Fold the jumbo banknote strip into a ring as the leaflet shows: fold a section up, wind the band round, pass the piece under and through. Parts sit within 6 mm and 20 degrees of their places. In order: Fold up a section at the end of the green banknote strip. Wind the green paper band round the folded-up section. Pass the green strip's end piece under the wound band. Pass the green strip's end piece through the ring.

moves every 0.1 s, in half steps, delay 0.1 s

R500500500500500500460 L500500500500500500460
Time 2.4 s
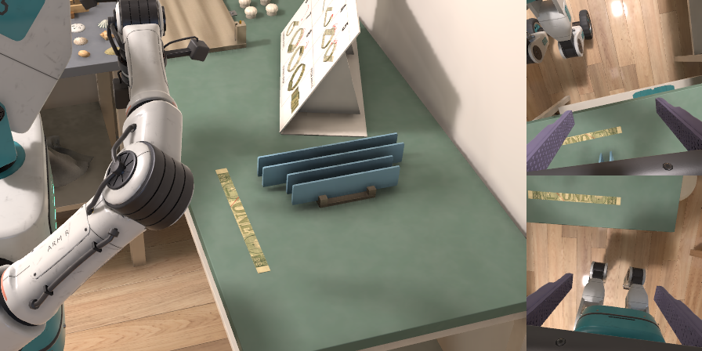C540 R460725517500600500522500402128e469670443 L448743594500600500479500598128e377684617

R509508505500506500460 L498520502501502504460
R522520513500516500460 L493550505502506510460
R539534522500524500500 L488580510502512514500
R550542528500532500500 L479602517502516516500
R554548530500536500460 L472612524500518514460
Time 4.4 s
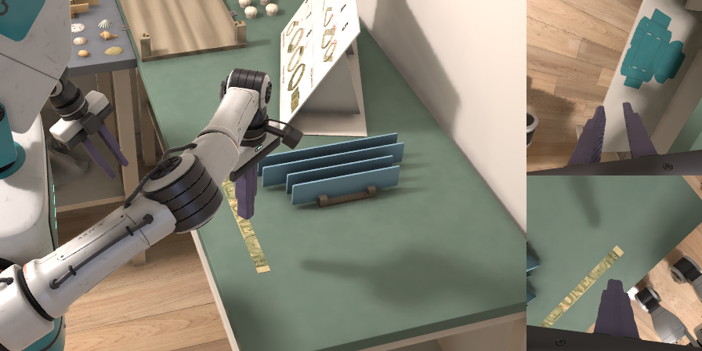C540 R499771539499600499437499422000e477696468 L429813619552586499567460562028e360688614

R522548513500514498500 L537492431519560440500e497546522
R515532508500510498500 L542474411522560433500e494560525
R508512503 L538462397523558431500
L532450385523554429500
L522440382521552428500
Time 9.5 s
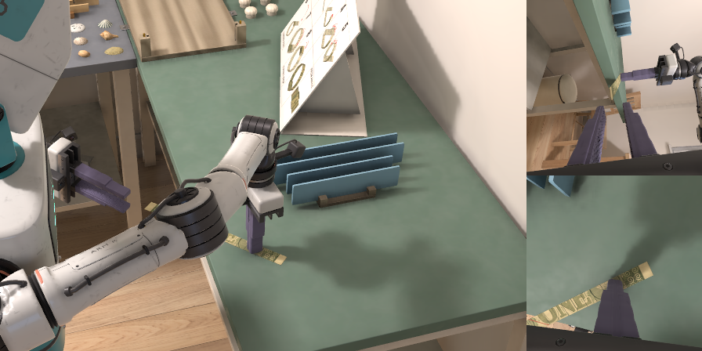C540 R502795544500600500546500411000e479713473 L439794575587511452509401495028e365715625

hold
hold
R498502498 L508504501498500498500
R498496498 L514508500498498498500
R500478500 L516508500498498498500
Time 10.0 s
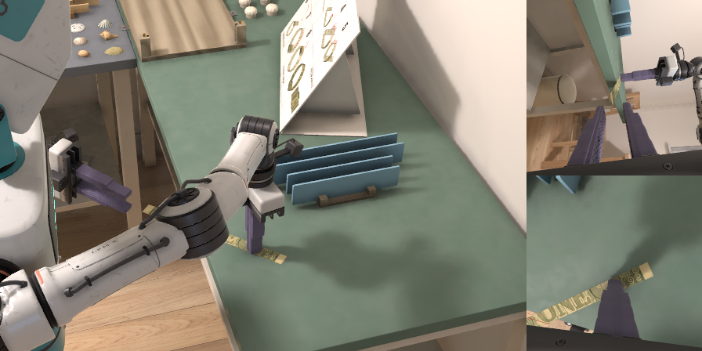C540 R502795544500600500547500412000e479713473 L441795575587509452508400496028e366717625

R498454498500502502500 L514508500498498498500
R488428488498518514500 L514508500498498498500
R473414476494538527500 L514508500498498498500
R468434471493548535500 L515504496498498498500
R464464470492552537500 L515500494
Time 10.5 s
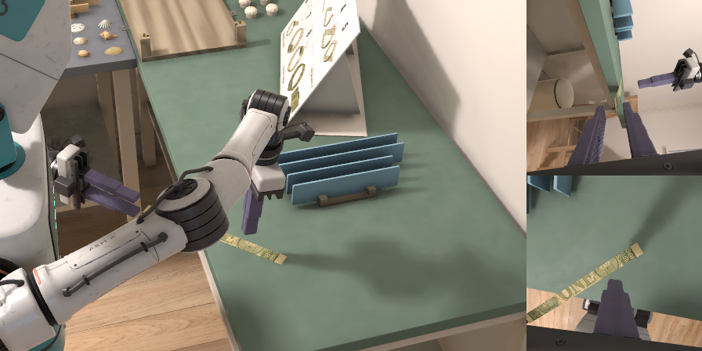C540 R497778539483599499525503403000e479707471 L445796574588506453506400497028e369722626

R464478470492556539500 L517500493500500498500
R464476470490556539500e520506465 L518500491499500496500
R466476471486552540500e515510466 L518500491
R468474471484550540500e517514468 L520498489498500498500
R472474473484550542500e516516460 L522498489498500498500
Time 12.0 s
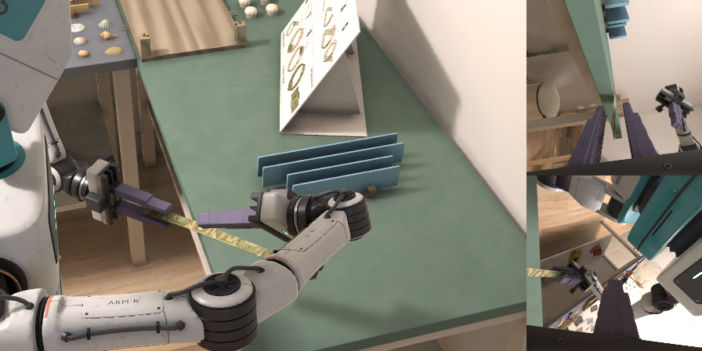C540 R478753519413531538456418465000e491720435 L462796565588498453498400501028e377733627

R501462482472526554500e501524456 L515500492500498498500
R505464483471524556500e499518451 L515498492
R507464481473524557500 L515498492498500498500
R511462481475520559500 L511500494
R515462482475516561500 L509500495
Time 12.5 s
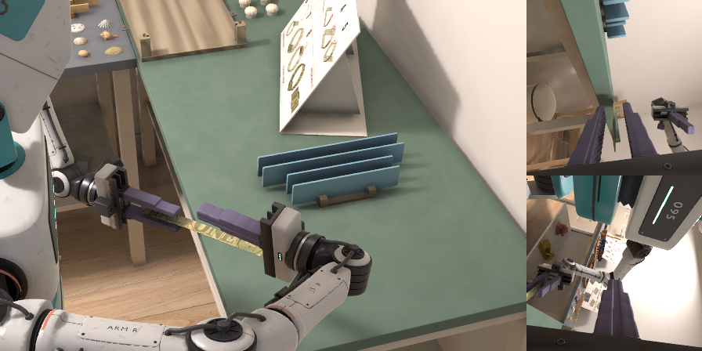C540 R480742514417496555502400495000e490725421 L466795563588496453497400502028e379736627

R517462482475514561500 L509500495
R519462483477512561500e489508454 L509500495
R525464482481510562500 L507500497
R529464482482508562500
R529464480484506564500 L502500498
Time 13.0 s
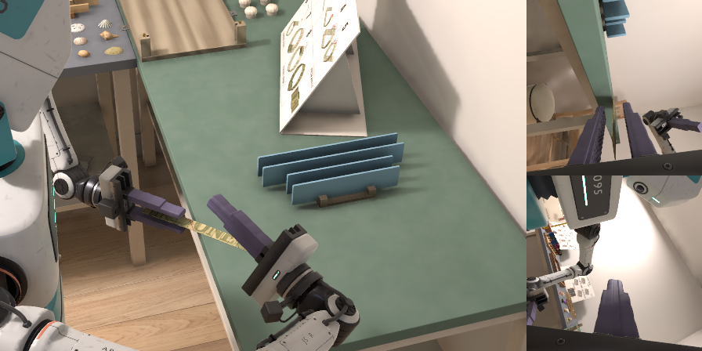C540 R486732509436464568558420512000e487729408 L468795562588496453497400502028e380737627

R531466480486504565500e481506453 L502500498
R536466479490500565500e485506465
R539466480494498566500e481508463
R540468478496498566500e480506461 L500500500
R542472476495498570500e478506460
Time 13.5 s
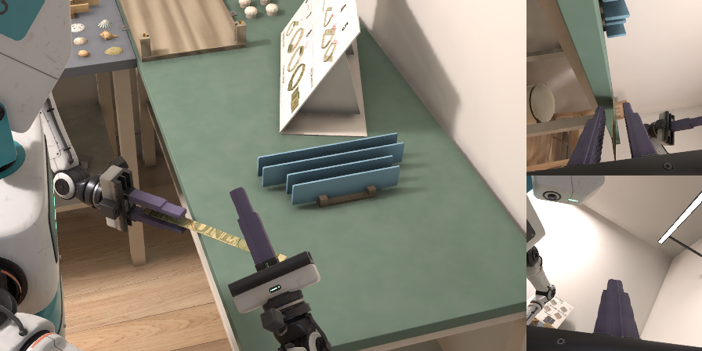C540 R496723503468439572594472518000e482731397 L468796562588496453497400502028e380737627

R553466474498496581500e471498451
R559466471499496585500e467494449
R539482480500496557500
hold
R502500500
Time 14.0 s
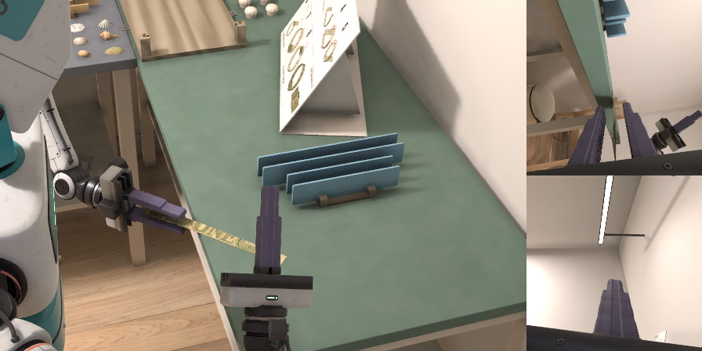C540 R507717498503432573594527521000e475730387 L468795562588496453497400502028e380737627

hold
R498498500500502500514 L500500500500500500472
hold
R500500500
hold
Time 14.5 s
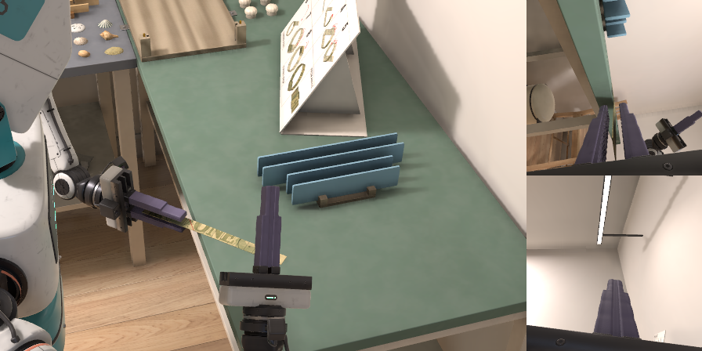C540 R506716498504432573594526520004e475730387 L468795562588496453497400502000e380737627

hold
hold
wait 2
L500492500515500492500
L500482500533498483500
L498472500549498471500
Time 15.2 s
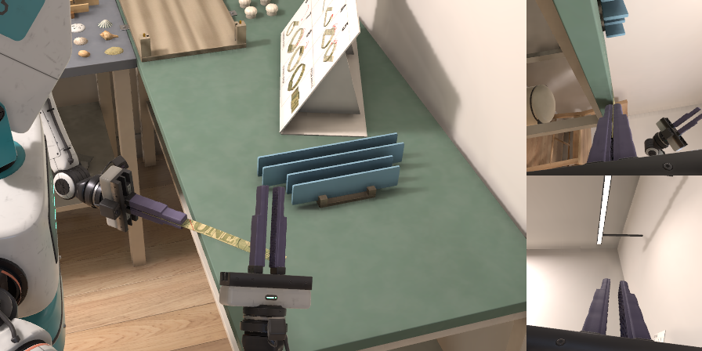C540 R507716498504432573594526520014e475730387 L468794562588496453492400494001e379736627

L498462502560498463500
L498446502561500455500
L498428502556502448500
L499402504547504440500
L500380502536508439500
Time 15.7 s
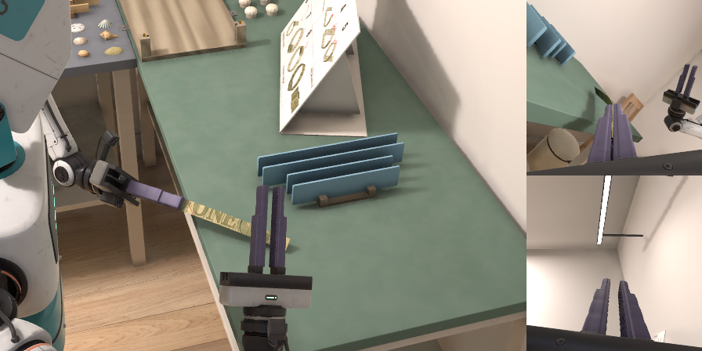C540 R507716498504432573594526520014e475730387 L467779563585485450456429446001e375729627

L505366493515512444500
L515364478499516451500
L535376455490518460500
L552394435486520470500
L564410423487520480500e583554500
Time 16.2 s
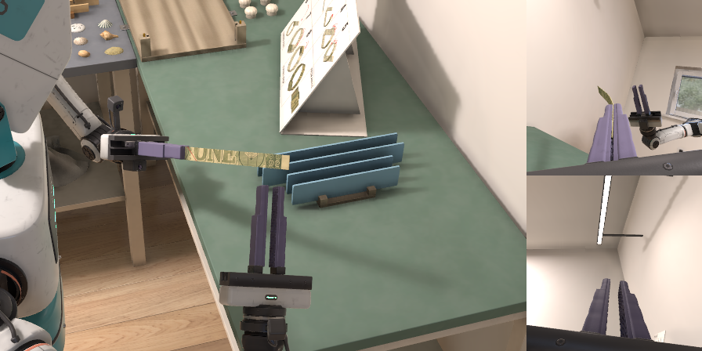C540 R506716498504432573594526520014e475730387 L473744555563453438423461450001e380732628

R500500502 L569418415488518484500e600548495
R501494506 L572424412488518486500e612550485
R500488512 L574430410490518488500e620548472
R500486514 L576432410489516490500e621542460
R500484514 L572434414489516490500e621530450
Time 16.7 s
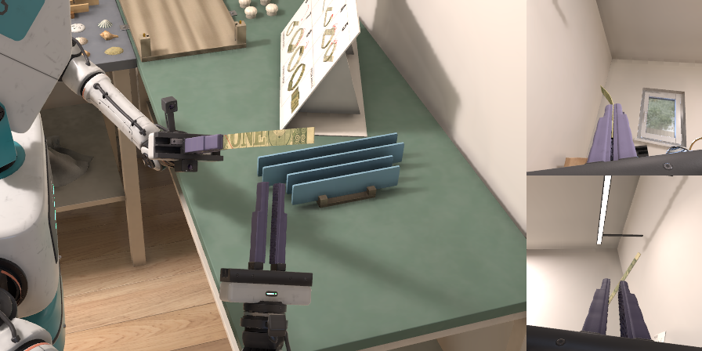C540 R507715500504432573594526520014e476730388 L492722532543438434410471469001e412745622

R500484514 L559448430491514493500
R502486512 L544462450495510495500
R501492508 L524482473
hold
L502502500
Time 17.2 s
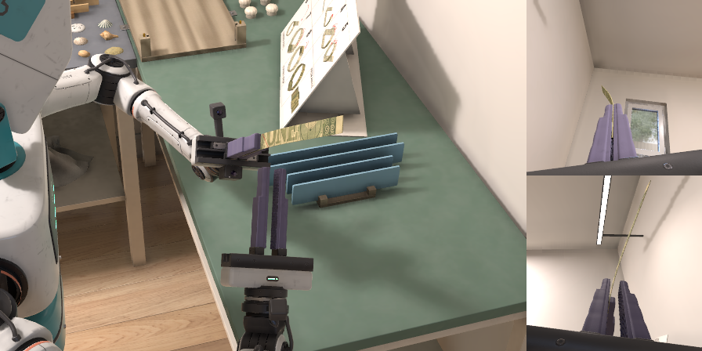C540 R507711503504432573594526520014e477729389 L503711517532432434405475480001e428748613

hold
R500500500
Re495518495
Re487540490
Re483550489
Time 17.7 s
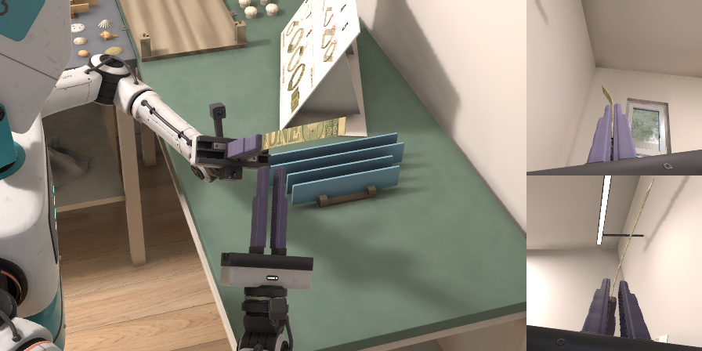C540 R507711503504432573594526520014e476733388 L504711518533432435406474479001e428748613

Re483550491
Re483548493
R498500500500498500500e482548497
Re482548499
Re483548504
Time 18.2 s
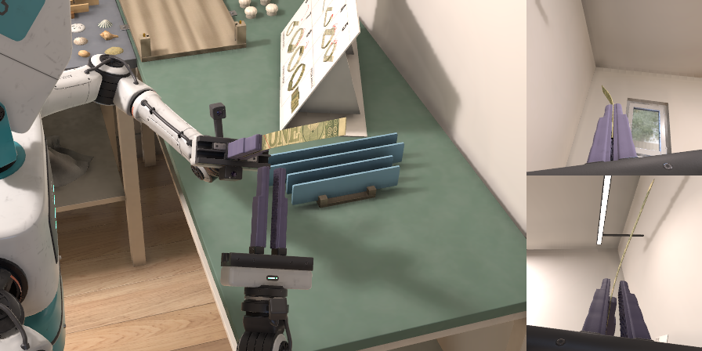C540 R507711503503432573594526521014e471747387 L504711518533432435406474479001e428748613

Re481548505
Re481548507
Re480548509
Re480548513
Re480546515
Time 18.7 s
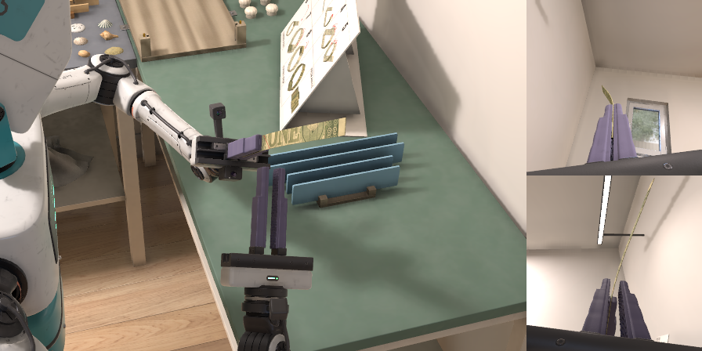C540 R507711503503432573594526520014e466760389 L504711518533432434406474479001e428748613

Re481544517
Re486534514
hold
hold
R503482521500492510500
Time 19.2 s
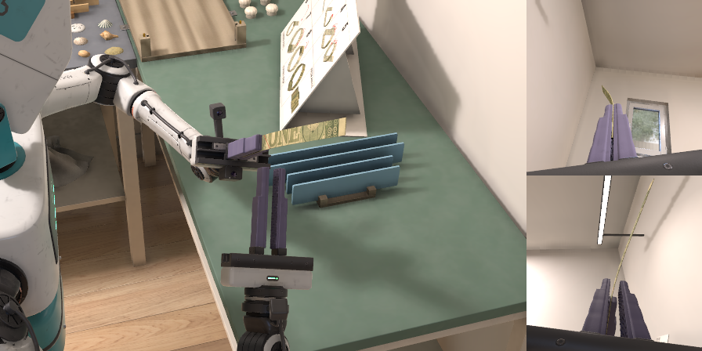C540 R507711503503432573594526520014e463767392 L504711518533432435406474479001e428748613

R506468539499486520500 L502500502498498500500
R504466539500490514500
R503472531
R503480523
R502486514 L500500500
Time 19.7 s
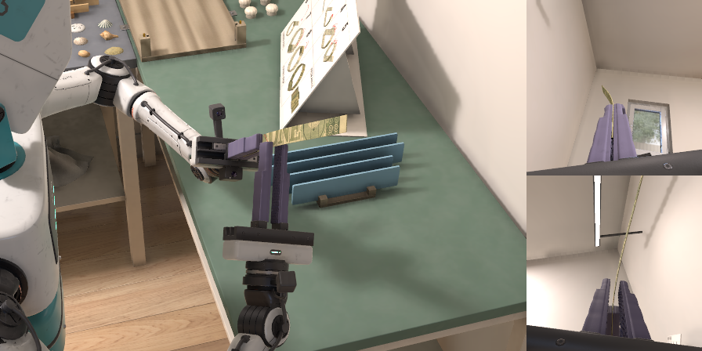C540 R508704511505432573590535527014e468766399 L504711518533431435406474479001e428748613

R501494506
R500498502
hold
hold
R500500500500498500492
hold
